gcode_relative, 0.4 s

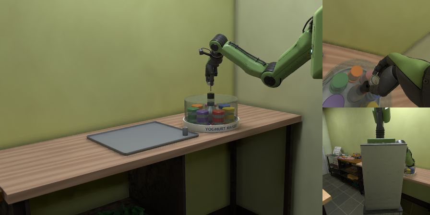R 555 -484 222, 0 0 -100, 37 -93 0, 28, tips 15 25 124, 24 68 125, 6 68 125, -10 42 56. Base. Camera 235 1378 496, 29 -93 -21, -96 -29 -3

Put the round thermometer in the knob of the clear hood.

G91 G1 X-0.5 Y2.1 Z-12.2 A0.4 B0.9 C0.0 S13.5
